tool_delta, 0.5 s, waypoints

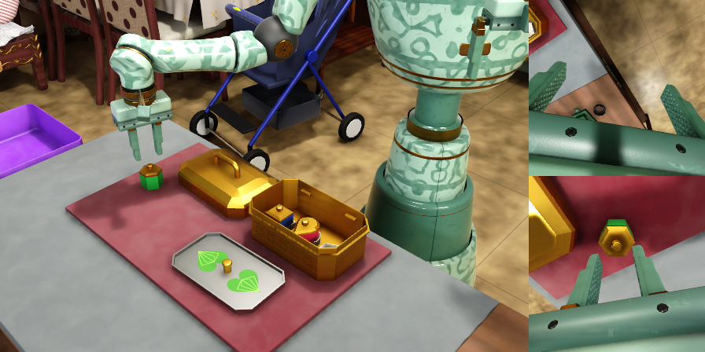R -249 656 1049, 0 100 0, -88 0 -48, 36. L 387 394 867, 0 100 0, 100 0 4, 110. Base. Camera 750, 0 57 82, 100 1 0

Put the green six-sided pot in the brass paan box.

R502498511498500466500 B500500500
